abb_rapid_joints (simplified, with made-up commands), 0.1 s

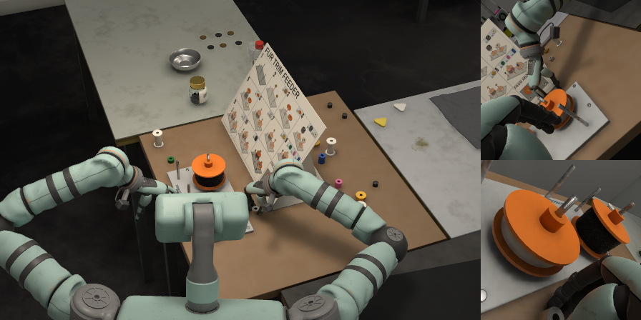R joints 92 61 -50 103 100 -78 35, 629 -95 13, 0 1 -100, 66 75 0, 14, tips 13 24 104, 18 51 105, 3 51 105. L joints 107 86 -50 123 132 -79 27, 501 140 132, 0 0 -100, -45 89 0, 81, tips 13 11 103, 18 -89 104, 4 -89 106. Torso joints 41. Base. Camera -699 -111 1428, 73 3 -68, 4 -100 0
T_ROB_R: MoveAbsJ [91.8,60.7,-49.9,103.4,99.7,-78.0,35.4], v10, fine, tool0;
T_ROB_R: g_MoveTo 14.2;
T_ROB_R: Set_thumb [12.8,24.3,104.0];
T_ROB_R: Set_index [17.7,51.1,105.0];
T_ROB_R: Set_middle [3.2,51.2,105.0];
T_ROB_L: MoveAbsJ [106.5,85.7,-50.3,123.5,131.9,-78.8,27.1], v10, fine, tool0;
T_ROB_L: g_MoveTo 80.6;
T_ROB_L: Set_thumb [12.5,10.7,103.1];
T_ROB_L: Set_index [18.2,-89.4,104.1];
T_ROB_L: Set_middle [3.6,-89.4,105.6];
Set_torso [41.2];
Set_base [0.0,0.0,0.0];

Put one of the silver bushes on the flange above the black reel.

T_ROB_R: MoveAbsJ [93.2,61.1,-49.7,103.3,101.3,-79.1,35.9], v60, fine, tool0;
T_ROB_R: g_MoveTo 0.2;
T_ROB_R: Set_thumb [13.7,32.4,102.0];
T_ROB_R: Set_index [17.2,45.8,103.2];
T_ROB_R: Set_middle [3.4,48.6,104.0];
T_ROB_L: Set_thumb [12.6,10.6,103.2];
T_ROB_L: Set_index [18.1,-88.6,104.2];
T_ROB_L: Set_middle [3.7,-89.6,105.5];
Set_base [0.1,0.1,0.0];
